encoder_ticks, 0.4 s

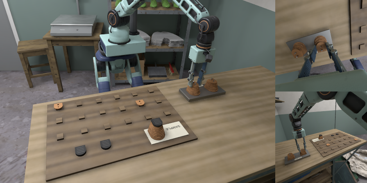R joints -26 47 -6 71 6 64 20, 585 238 900, -3 0 -100, -1 -100 0, 39. Torso joints 313. Base. Camera 1287 -323 1407, -78 29 -56, 33 94 2
1749,2578,1980,2857,2113,2776,2278,39,313,0,0,2048

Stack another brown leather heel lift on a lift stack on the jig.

1748,2578,1979,2857,2112,2776,2278,52,313,0,0,2048
